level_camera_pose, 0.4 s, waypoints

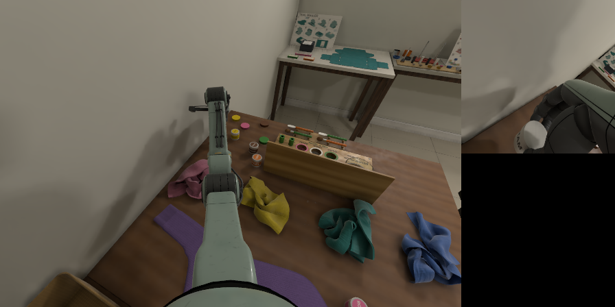R -63 584 774, 0 100 0, 5 0 100, 39, tips 19 25 148, 31 84 150, 7 82 149, -13 51 68. Base. Head 0 44. Camera 666, 0 70 72, 100 0 0
R484646443500600500505500600039t500500500i500500500m500500500r500500500 B500500500 E500500

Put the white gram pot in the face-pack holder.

R492641441500600500513500599024t503527493i498485496m500489496
